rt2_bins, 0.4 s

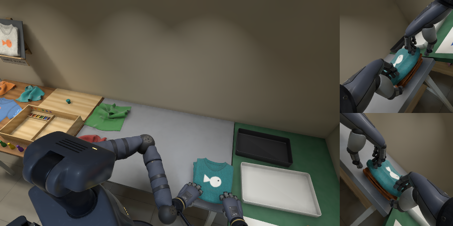R 479 -236 70, 28 29 -91, 58 70 41, 32, tips 15 23 125, 21 71 125, 4 71 125, -13 71 122, -27 73 110. L 413 -125 72, 37 2 -93, -93 -3 -37, 33, tips 15 -23 124, 21 -70 125, 4 -71 125, -13 -71 122, -27 -73 109. Base. Camera 92 -304 1020, 47 51 -72, 72 -70 -2

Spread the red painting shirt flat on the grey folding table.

0 130 124 145 114 144 113 148 128 125 128 128 132 128 128 132 128 128 131 128 128 132 128 125 134 145 128 150 101 148 128 131 128 128 124 128 128 125 128 128 124 128 128 124 128 128 128 128
